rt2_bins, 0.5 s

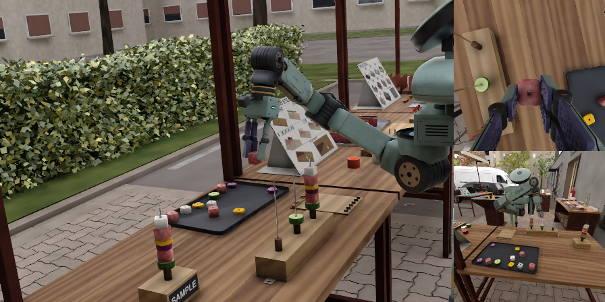R 594 260 1079, 7 28 -96, 97 -23 1, 27. Base. Camera -79 1475 1437, 52 -82 -24, -86 -51 -9

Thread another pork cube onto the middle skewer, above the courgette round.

0 51 142 141 128 127 165 254 128 128 128
